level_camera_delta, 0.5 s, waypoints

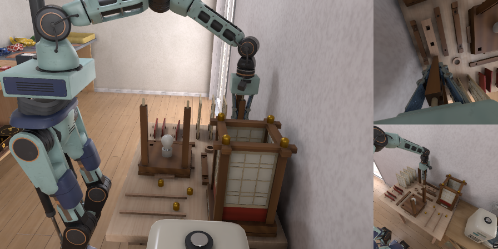R 218 445 1020, 0 100 0, -100 0 1, 21. Base. Camera 601, 2 41 91, 100 -4 0

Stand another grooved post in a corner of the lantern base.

R490449501500490500488 B500500500
